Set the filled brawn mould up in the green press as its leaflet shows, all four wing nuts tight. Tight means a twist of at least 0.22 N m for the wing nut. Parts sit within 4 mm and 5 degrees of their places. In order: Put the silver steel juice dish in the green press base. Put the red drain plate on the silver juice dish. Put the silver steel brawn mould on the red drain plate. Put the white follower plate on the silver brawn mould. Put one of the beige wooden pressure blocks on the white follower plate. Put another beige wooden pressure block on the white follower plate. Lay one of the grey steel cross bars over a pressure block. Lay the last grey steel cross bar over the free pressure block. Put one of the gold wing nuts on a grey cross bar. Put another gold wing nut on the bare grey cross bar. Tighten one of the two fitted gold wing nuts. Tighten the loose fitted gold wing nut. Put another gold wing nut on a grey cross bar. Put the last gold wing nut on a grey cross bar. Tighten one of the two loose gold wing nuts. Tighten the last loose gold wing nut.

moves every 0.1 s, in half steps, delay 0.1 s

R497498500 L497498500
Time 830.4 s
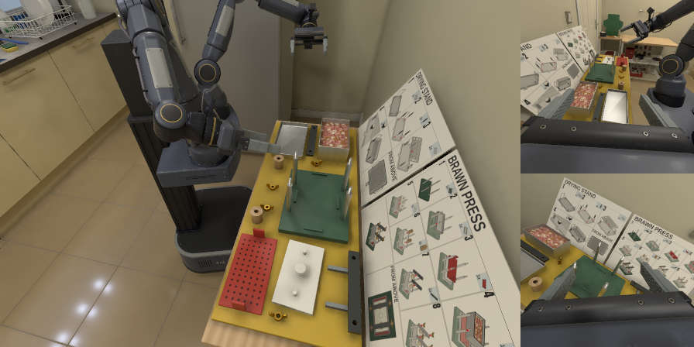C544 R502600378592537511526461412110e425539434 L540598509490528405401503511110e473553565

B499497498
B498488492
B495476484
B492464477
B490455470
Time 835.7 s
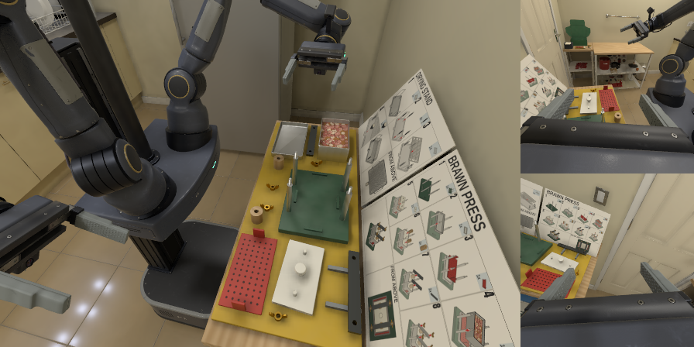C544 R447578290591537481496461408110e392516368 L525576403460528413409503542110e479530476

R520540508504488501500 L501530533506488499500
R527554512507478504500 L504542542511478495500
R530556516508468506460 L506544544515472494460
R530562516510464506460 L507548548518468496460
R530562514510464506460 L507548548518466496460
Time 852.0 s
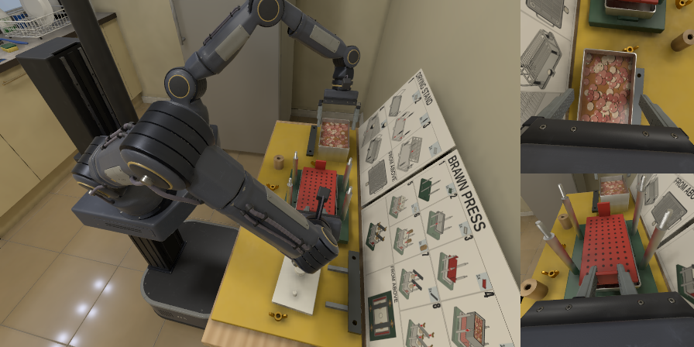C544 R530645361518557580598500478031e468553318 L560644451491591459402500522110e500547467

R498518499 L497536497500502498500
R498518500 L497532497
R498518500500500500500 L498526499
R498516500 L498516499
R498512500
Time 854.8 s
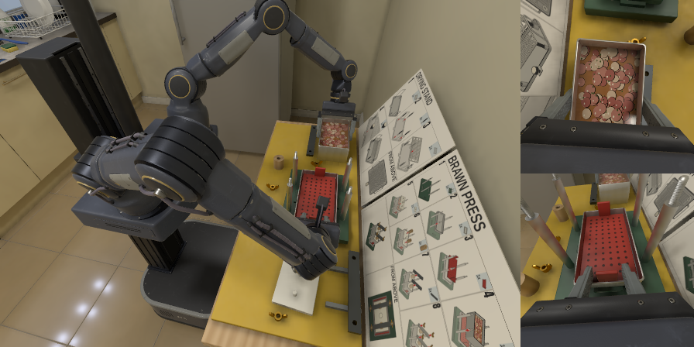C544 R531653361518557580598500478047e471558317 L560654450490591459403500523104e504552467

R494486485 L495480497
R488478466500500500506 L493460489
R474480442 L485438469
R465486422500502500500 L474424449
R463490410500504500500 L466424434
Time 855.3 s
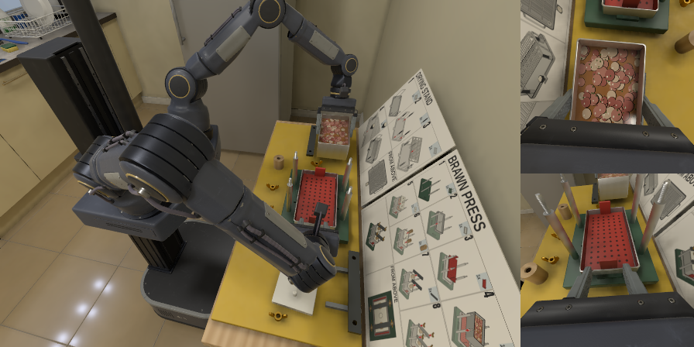C544 R527649352518557580598500478054e467555314 L558646446490591459403500523104e500548465

R462492406498508500500 L465430428
R462494406498510500500 L464434424
R466494414498510500500 L464436422
R474496434 L464442422
R482496457500504500500 L465448418498500500500
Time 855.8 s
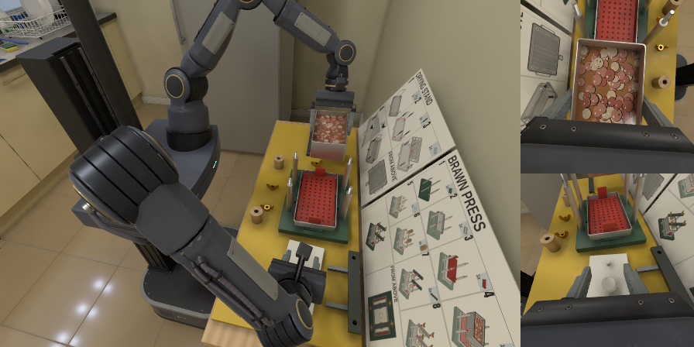C544 R518647327524559577596500470053e458554306 L548629425491591459403500523104e488534458

R489498478 L465456412
L468464407
L470478406
L473490408e495504450
L474502405
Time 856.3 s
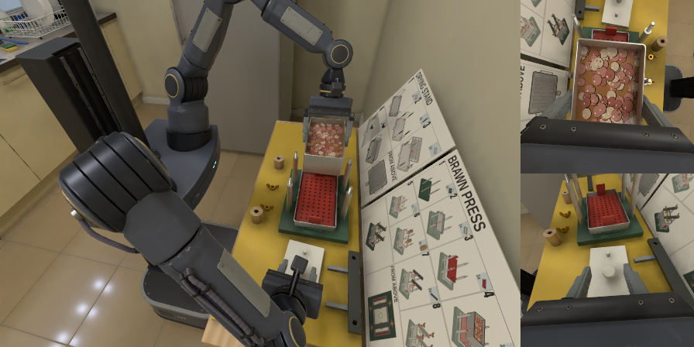C544 R516647323525558577595500469053e456554304 L539622400491591459403500523104e481529450

L477512411
L480522424
R499498502 L486530450
L495532477
L497530495
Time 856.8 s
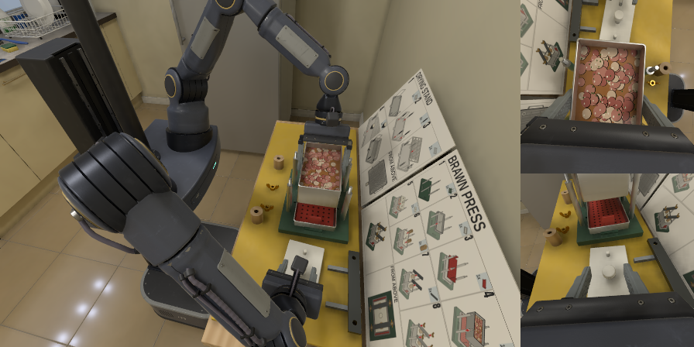C544 R516647323525558577595500469053e456554304 L534630380491591459403500523104e482532437

L499516504
hold
hold
hold
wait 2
L499492506498500500500
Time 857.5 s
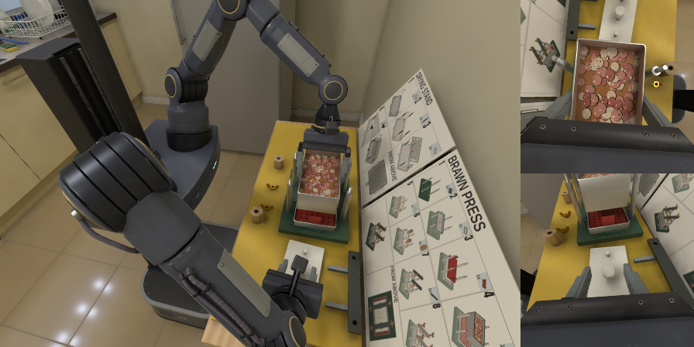C544 R516647323525558577595500469053e456554304 L534634379491591459403500523104e484535436

R499498504
L497492507
hold
hold
hold
R500512508 L500498500
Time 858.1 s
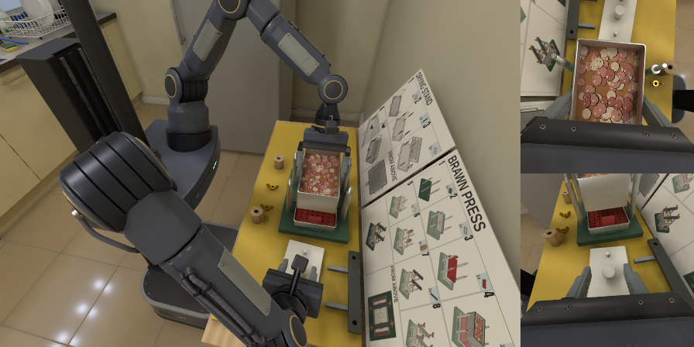C544 R516647323525558577595500469053e456554304 L534634380490591459403500523104e484534436

R503524514498502500500 L500506500500502500500
R504530518 L500516502
R505530519 L499520502
R504530518 L497520503
R501524514 L497518503
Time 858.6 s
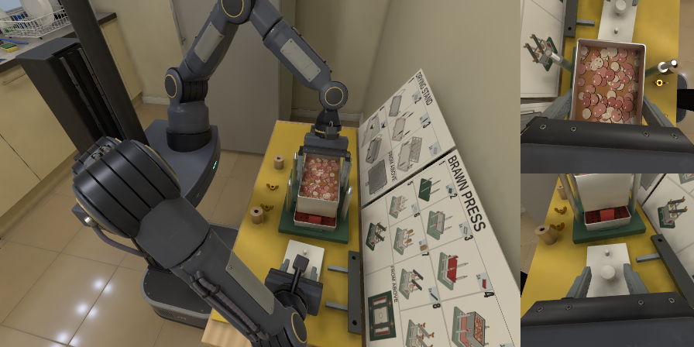C544 R517654326525559577595500469053e459557304 L535638380490591459403500524104e486537435

R500514508 L497520505
L499518504
L501512504
R497496503500500500460 L499506502
R497498503500500500460 L499500502
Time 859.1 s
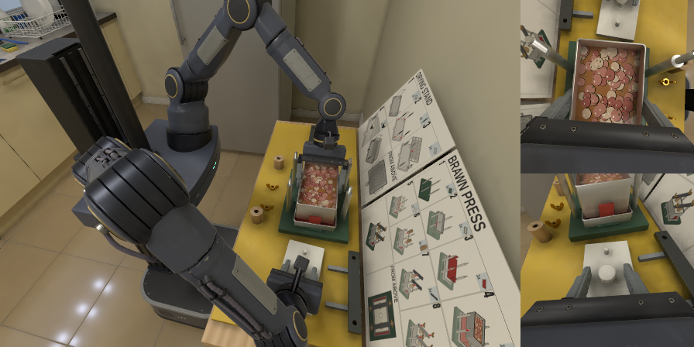C544 R518657328525559577595500468053e460560303 L535645380490591459403500524104e489540434

R499498502500500500460
hold
hold
R498498500500500498460
R498498500500500498470
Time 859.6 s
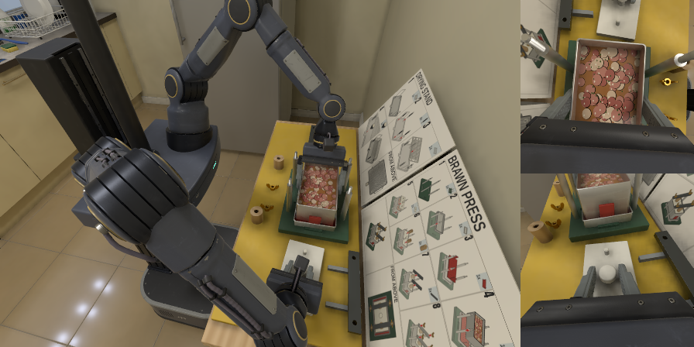C544 R518657328525559577595500468030e460560303 L535646380490591459403500524104e490540434

hold
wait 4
L499502502500500502510
hold
hold
hold
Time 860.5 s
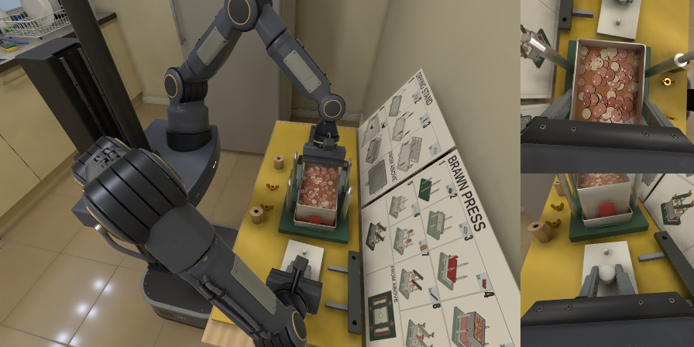C544 R518657328526559577595500468027e460560303 L535646380490591459403500524104e490540434

hold
hold
R499486502 L496486501
R499466504 L496468501
R505438511500498500500 L495450505498498499500
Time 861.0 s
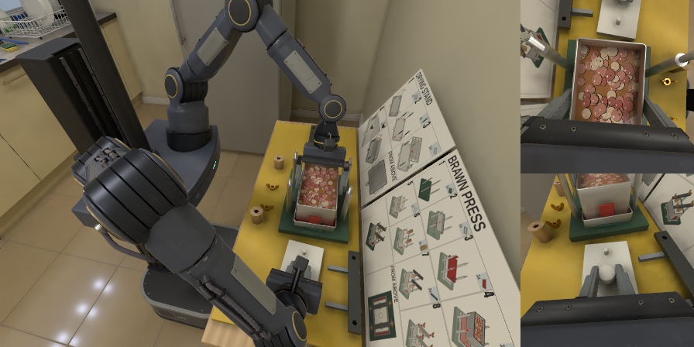C544 R518657328526559577595500468027e460559303 L535646380489591459403499524110e490540434

R513418522 L493442512494492499500
R522410534500496500500 L483448524490486502460
R525410546 L469462542486480503460
R526424560500496500500 L458480557482476502460
R526442576 L452492567480476501500
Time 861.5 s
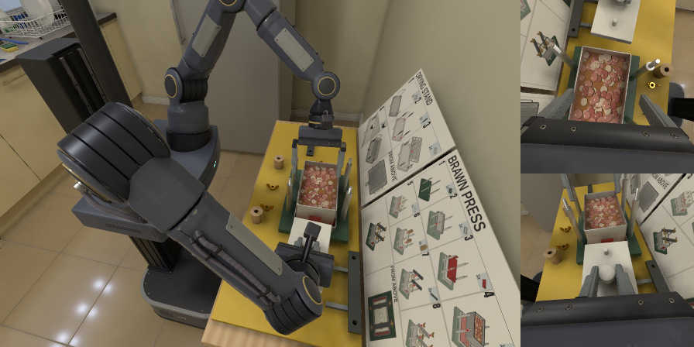C544 R522636334524559577596500471027e456547311 L531633385493587452401500513110e482531443

R527458588502496500500 L451504571480474501500
R525470599 L450510575480472501460
R523484601500498500500 L451514573479472499473
R522490604500496500500 L451518573479472497500
R519494600 L453520572481472496500
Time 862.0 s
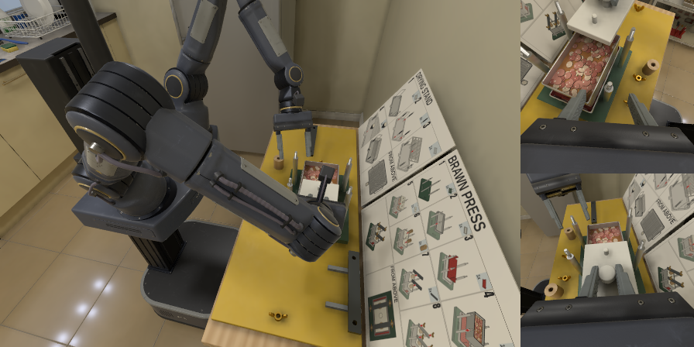C544 R530626358521559578596500473027e458541320 L518634404508576436401500488070e475526468

R518498594502498500500 L457524572481474496500
R515504583502498500500 L461532571482474494500e508520552
R512510561500498498500 L468540567482474492500e530532540
R507514537500498498500 L480542554484476493500
R501516514 L494536534490482494500
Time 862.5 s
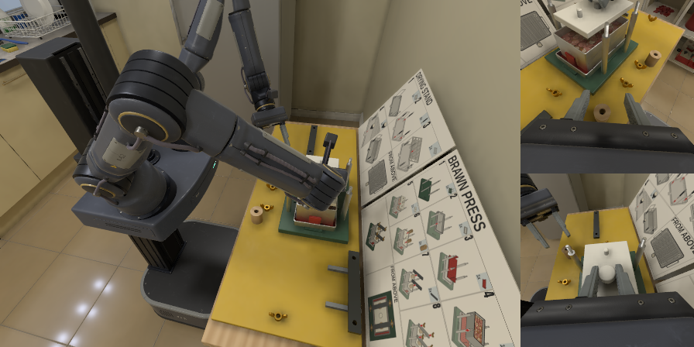C544 R535627382519559579597500476027e465542328 L507642423529562428407500462058e475531486

R498514500 L498526519495490495500
L497512507
R496500499
L498498499500500500500
hold
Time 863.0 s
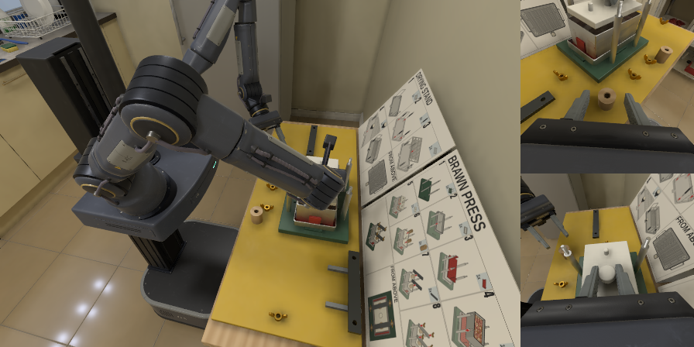C544 R535630384519559579597500477027e466543329 L507648428538558427411500454058e482538490

hold
hold
R497498497 L497500497
hold
L497498497
hold
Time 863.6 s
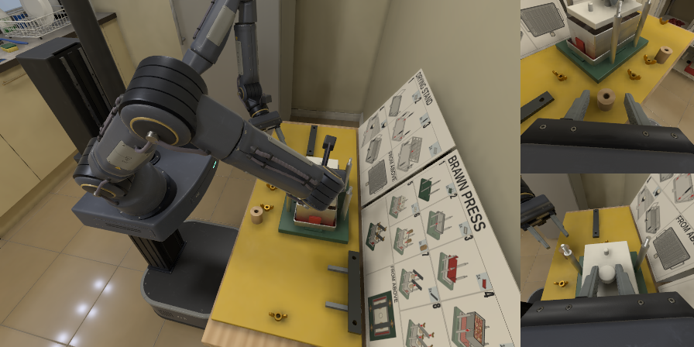C544 R535630384519559579597500477027e466544328 L507648428537558427411500454058e483538489

hold
R500502500 L503512495
R502508500500500502500 L506526488
R501514498 L509534484
R498518499 L509532484
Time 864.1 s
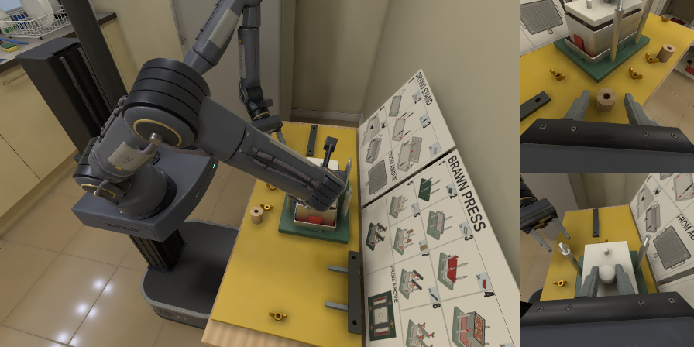C544 R536631384519559579597500477027e467544329 L507651426537558427411500454058e486541489

R498516499 L505528487
R496516499 L502524489
R498514500 L501516494
R498512500
hold
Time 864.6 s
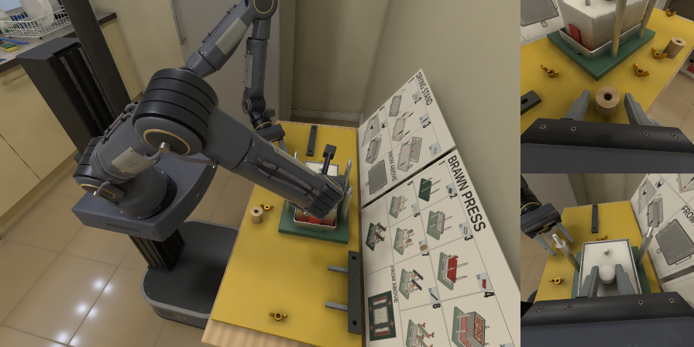C544 R536636383518559579597501477027e469547328 L509658423537557427411500454058e495549487

hold
hold
L498498499500500500460
L498498499500500500460
L498498499500500500460
L500498500500500500460
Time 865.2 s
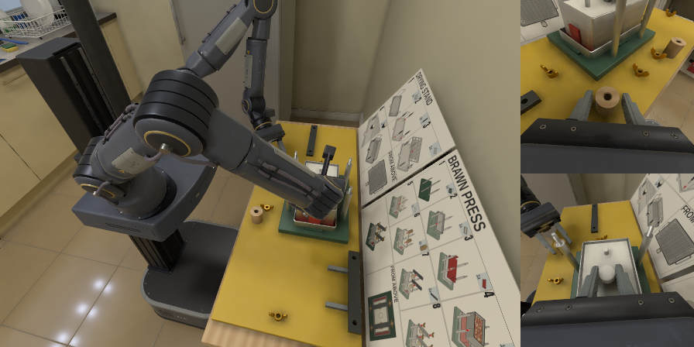C544 R536637383519559579597500477027e470548328 L509658423537558427411500454048e495549487

L498498500500500500465
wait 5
R498500500500500500517
hold
hold
hold
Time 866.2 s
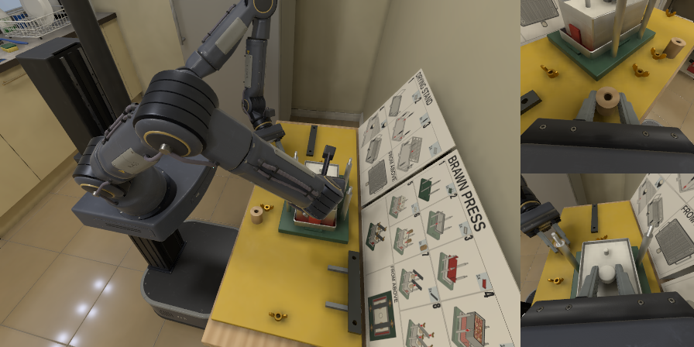C544 R536637383519558579597500477027e470548328 L509658423537558427411500454034e495549487

R498500500
hold
R495496489500502500500 L498488499
R490490467500504500500 L498470499
R481484443500510500514 L498446499
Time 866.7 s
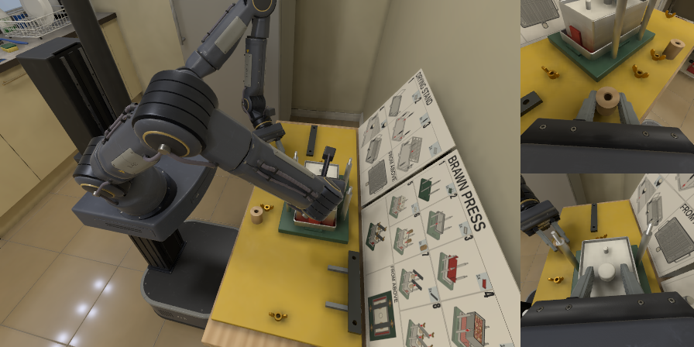C544 R535637382519559579597501476044e469548327 L509656423537558427411500454034e494548487

R469484421502518500500e456474471 L500422498
R452488419502522500500e445470468 L503408495
R436496427500522498500 L510402490
R423508450500522498500 L517410478
R411518471500524500500 L530422469
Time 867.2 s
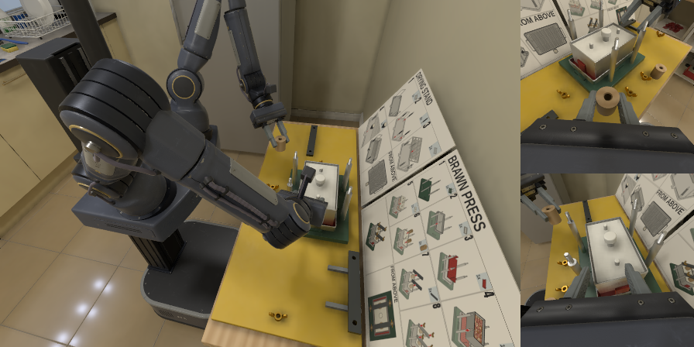C544 R523635362534558574591500459058e456540319 L511634421537558428411500454034e471529486

R405528489500526500500 L543442457
R402532504500526500500 L555462444
R405536516500524500500 L561484437
R413536524500522500500 L565502434
R426532525500520500500 L565516434
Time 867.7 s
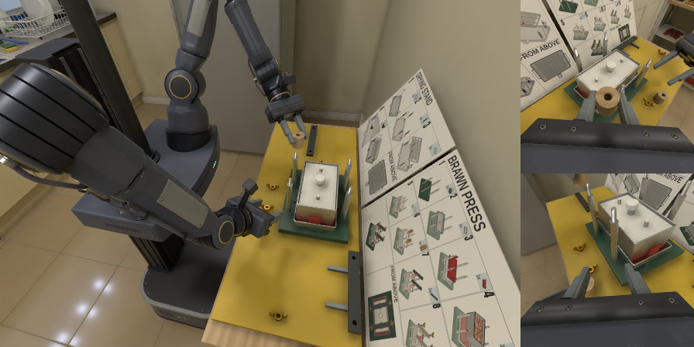C544 R498643362551558564579500438058e441537310 L525623407537558427411500455034e467525482

R443524519500512500500 L561524437
R466514512500506500500 L550522449
L535516465
R497500503 L520510481
hold
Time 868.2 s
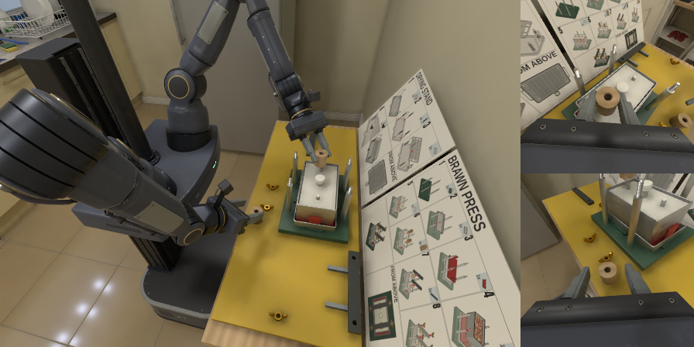C544 R488648366556557560573500432058e441541305 L538628392537558427411500454034e484533473

L500500500
hold
hold
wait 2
R499500504 L497500503
hold
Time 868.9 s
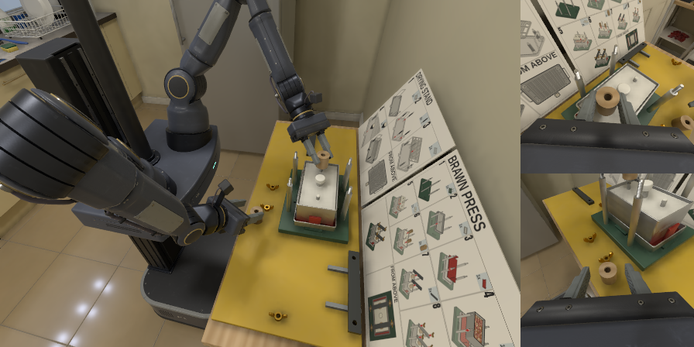C544 R488648366556558560573500432058e441541305 L539629392537558427411500454034e485534472

hold
hold
R501512506 L500506502
R507526511500498498500 L500512502
R511532512 L500514502500502498500
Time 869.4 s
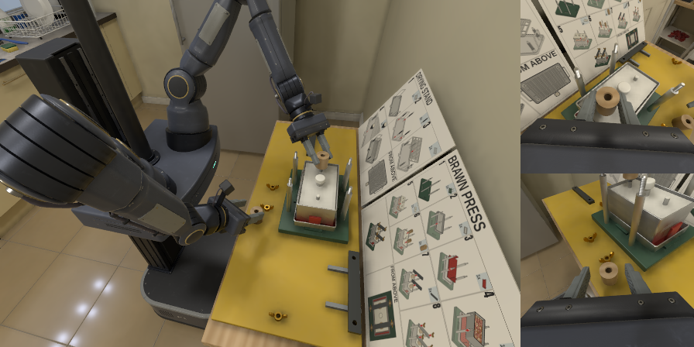C544 R488650367556557560573500432058e443543305 L539630392537558427411500454034e486534472

R511530512 L498512500
R509528512 L498514500
R507524511 L498514500
R503514505 L498512500
L498510500
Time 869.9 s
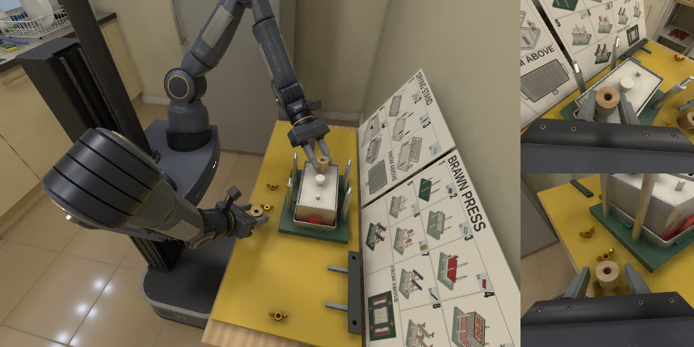C544 R491658370556557560574500433058e453552303 L539634392537557427411501455034e489536471

L496506501
hold
hold
R499500502500500500460
R499500502500500500460
R498498500500500500460
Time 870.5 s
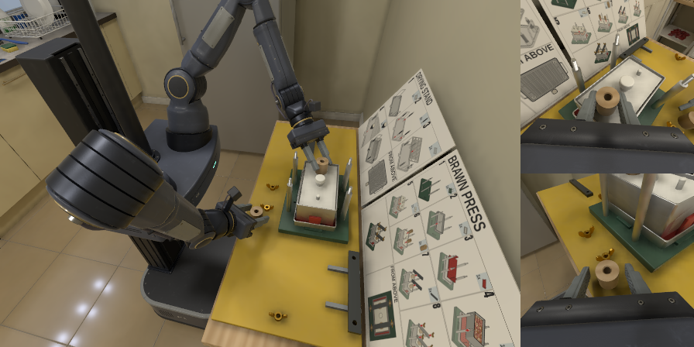C544 R491658370556557560574500432058e454553303 L539635392537557427411501455034e489537470

R498498500500500500460
R498498500500500500460
hold
hold
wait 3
L499500502500500502516
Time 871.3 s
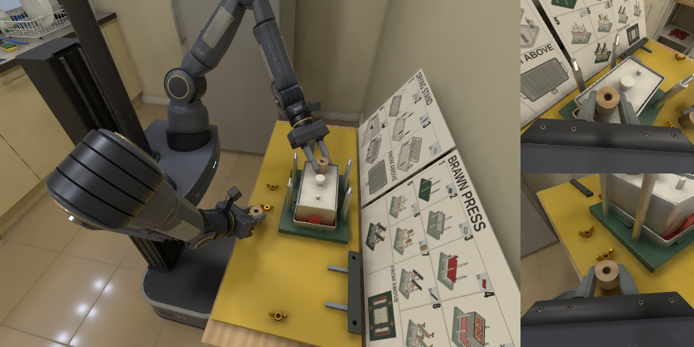C544 R491658370556557560574500432034e454553303 L539635392537557427411501455034e489537470

hold
hold
L498500500
hold
hold
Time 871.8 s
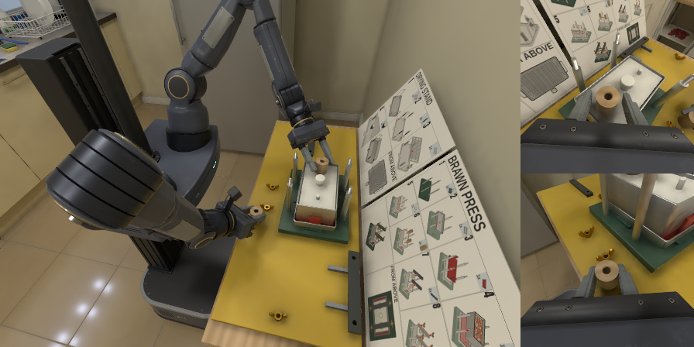C544 R491658370556557560574500432034e454553303 L539635392537558427411500455050e490537470

R499486502 L492496510
R499464502 L484492528500504500500
R500438502 L481490550500510500497
R502418501 L481496568502518500500e479492534
R504406501 L482504580502526500500e485492524
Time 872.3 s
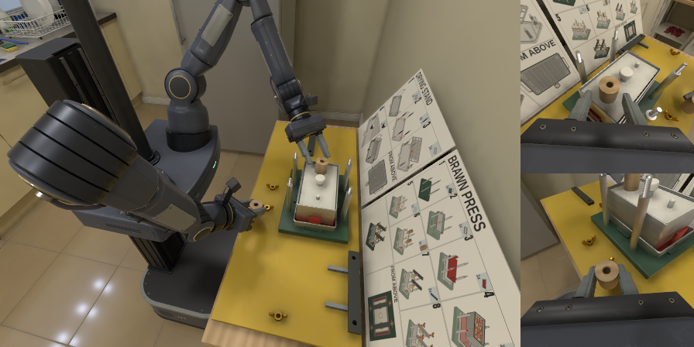C544 R492648370556557560574500432034e448545306 L536634400533558425408500460050e487536475

R514398499500504500500 L488512589502530501500
R526396498502508500500 L496520597505532503500
R544402496502512500500 L501526602507534503500
R560422494500516500500 L506528597504532501500
R578446492500518500500 L510530594504532501500
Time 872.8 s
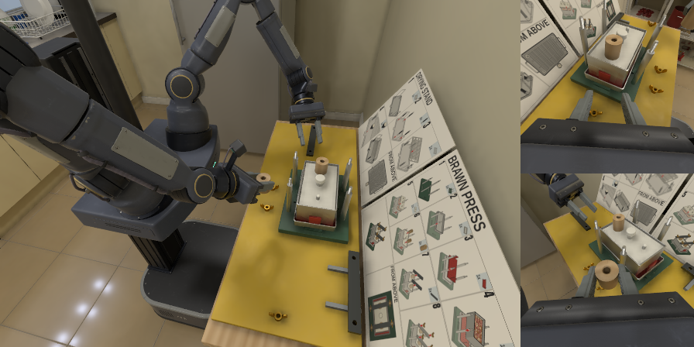C544 R498624370559557557570499428034e423525319 L535638423512561421401500484047e486537481

R590472491502516500500 L511532594504532499500
R601496491502512500500 L515534593504532499500
R601516495500508500500 L517534592504530499500
R588536500 L516532589504526499500
R567548505 L515528581504518499500
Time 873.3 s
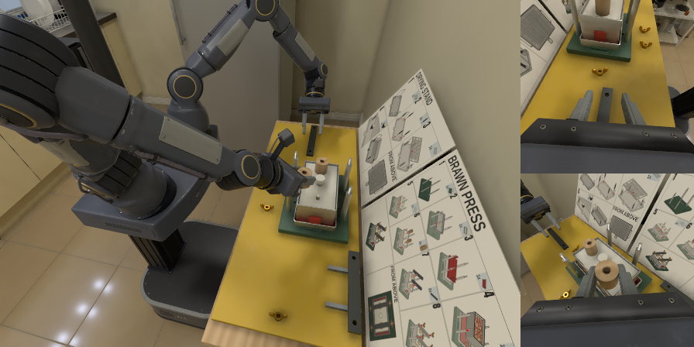C544 R526619368565558549560500420034e434528319 L540648452487564424401500517047e496550486

R538548506 L511520557
R515540505 L509512537500502500500
R502522501 L504506518
R498506500
hold
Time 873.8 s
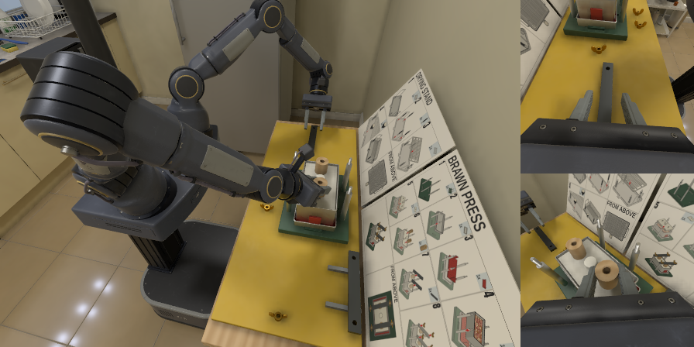C544 R534629369565558549560500420034e449537316 L543653464482564425403500523047e500559490

hold
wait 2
L498496499
L499496496
hold
hold
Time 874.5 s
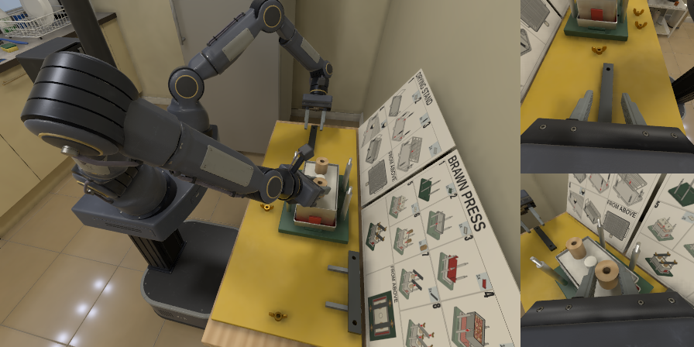C544 R534629369565558549560500420034e449537316 L543652463483564425403500522047e500559490

hold
R498504499 L497510495
R497510497 L496524491
R497512497502500500500 L495530487
R498512499 L495528487
R498514500 L493526487
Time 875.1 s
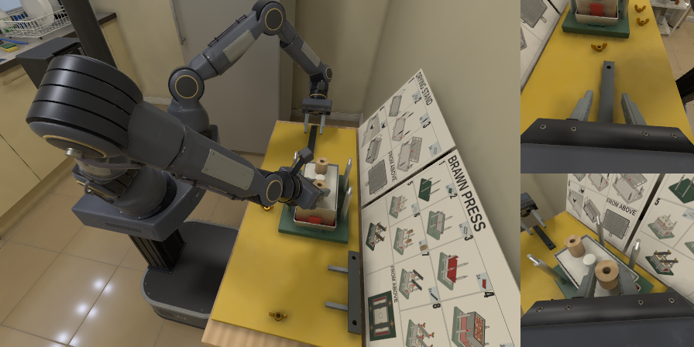C544 R534631369565557549560500420034e450538316 L543657461483564425403500522047e502561490

R498514500 L493520489
R498512500 L496512493
R498510499
hold
R496502501 L498498500
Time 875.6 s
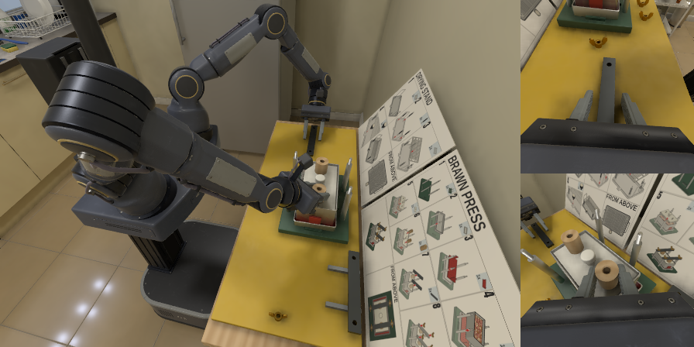C544 R534635369565557550560500420034e453540316 L542661459483564425403500522047e503564490

hold
L498498500500500498460
R498500499 L498498500500500498460
L498498500500500500460
hold
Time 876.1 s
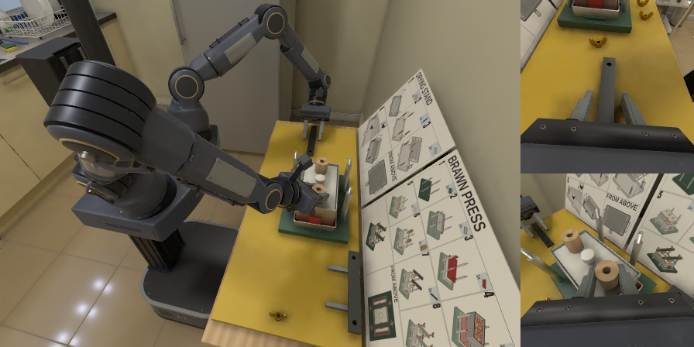C544 R534635369565557550560500420034e453540316 L542661459483564425403501522047e503563490

L498498499500500500462
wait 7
R498500500500500500516
hold
hold
hold
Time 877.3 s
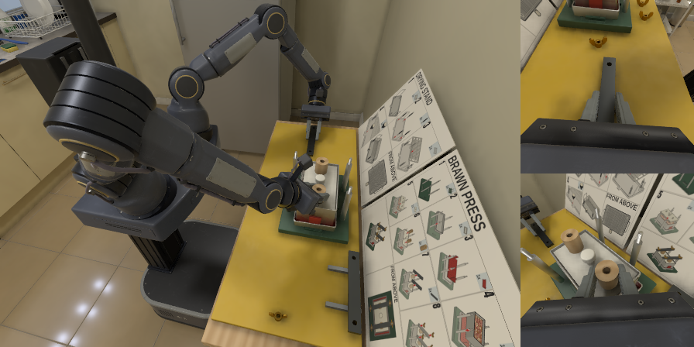C544 R534635369565557550560500420034e453540316 L542661459483564425403500522026e503563490

hold
hold
R488496493 L500486498500498500500
R473492482 L499466496500492500500
R465488471498496500500 L500448490500484500500
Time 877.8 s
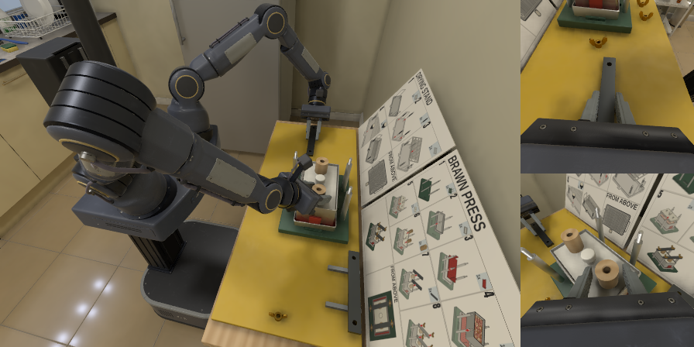C544 R533635368565557550560500420050e452539316 L542661459483564425402500522026e503563490

R465490463497488503500e467488489 L499442480500474500500
R473496455495482505497e478486503 L501440471500468500500
R493508442494478508500 L501444461500466500500
R510518430490474510500 L499448453498466500500
R525526420488470511500 L500452447498464500500
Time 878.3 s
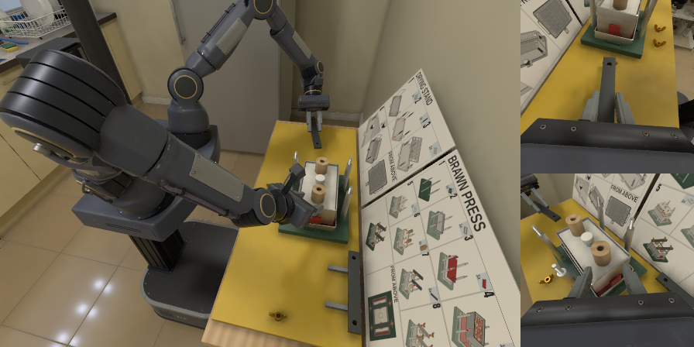C544 R527634357557561555569500428050e446536315 L543647453502565424400500497026e493547488

R532530419488468509500 L500454445500462498500
R537532420488468509500 L497458441500464498500
R539530419486468509500 L495462442500464500500
R541530421485470508500 L495464442498464500500
R541530421487470505500 L495464442498464500500
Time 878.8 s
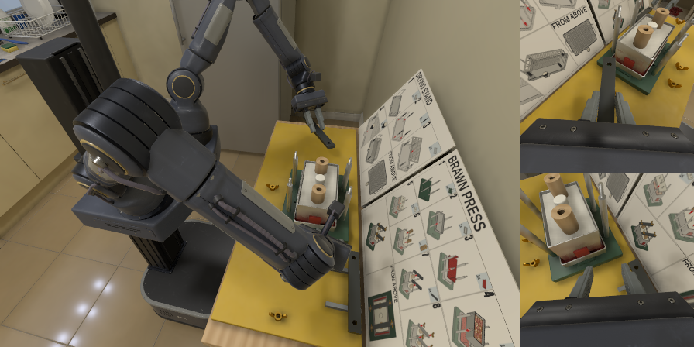C544 R536642335533572561587501451047e461546316 L543636438529564429407501463026e480534484

R540528423486470503500 L497466441500464500500
R535524430488474503500 L497468441500464498500
R526516453490482502500 L495474450498468500500e485484481
R516508472494488499500 L492478459498474500500e489482461
R510504481496492499500 L493478461498476500500e488478441
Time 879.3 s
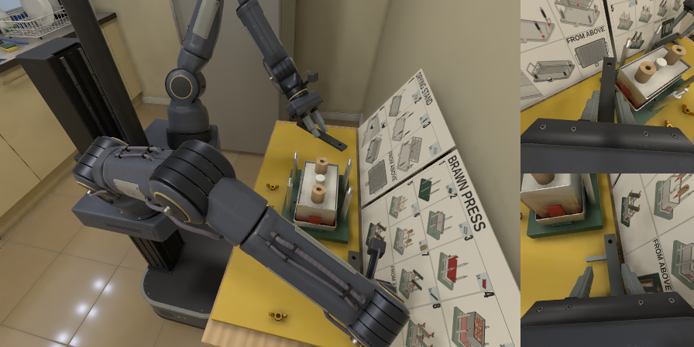C544 R545649317514580558597501475047e474567314 L542628422551564443425500434026e472527481

L494480458500474500500e485476426
L496478458500472500500
L495480462500474500500
L496480464498478499500
L494482466498480499500
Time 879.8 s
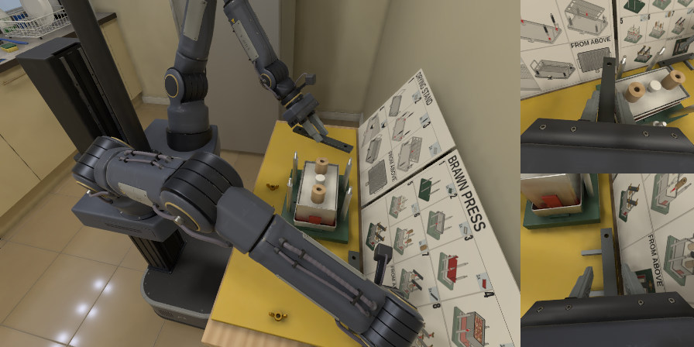C544 R547650314512581557598501478047e476571314 L541624412561565455441500419026e466521461

L495484470500480500500
R498498500 L495480462500478500500
L495476452500472498500
L493476450500468498500
L494482454500470498500
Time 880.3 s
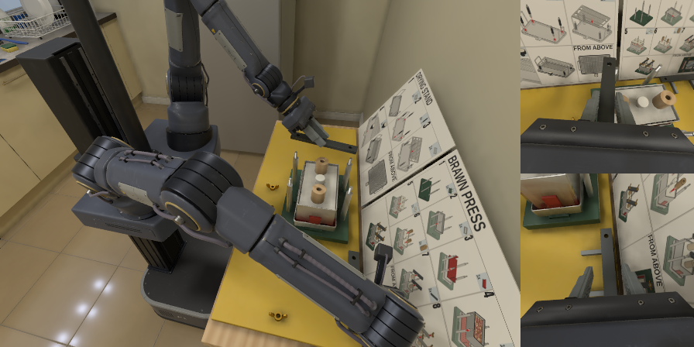C544 R547650314513581557598500478047e476571314 L540619401570565471462500408026e450520431

L494496466500478498500
L496510484500488498500
L498514499
hold
hold
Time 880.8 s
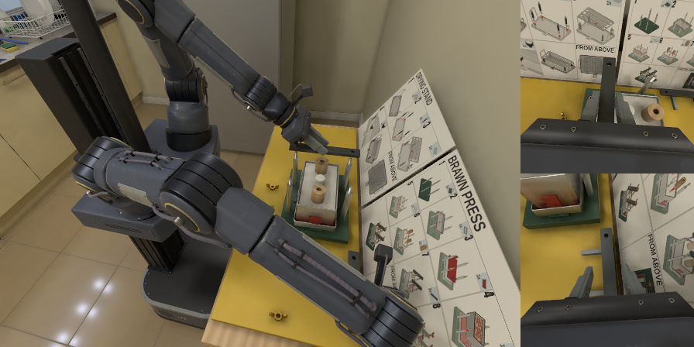C544 R547650314513581557598500478047e476571314 L539619394575564484478500402026e438528411

hold
hold
hold
R499496504 L497498505
hold
hold
